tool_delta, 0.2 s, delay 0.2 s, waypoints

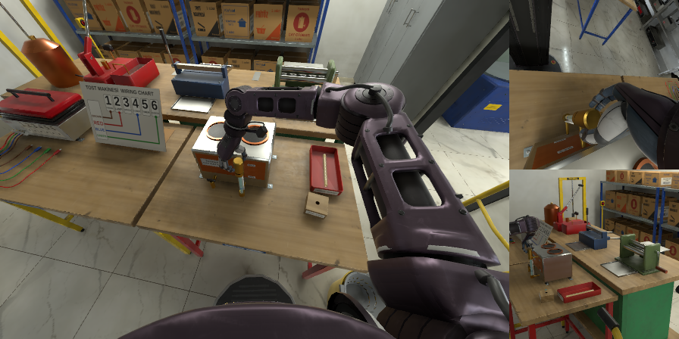R -55 420 353, 26 95 18, -79 31 -53, 39, tips 12 13 104, 20 65 105, 5 65 105, -8 34 55, -18 33 49. Base. Camera 650, 0 79 61, 100 0 0

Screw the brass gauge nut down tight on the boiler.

R501498501500467399486t501507500i500495500m500494500r500500499l500500500 B500500500
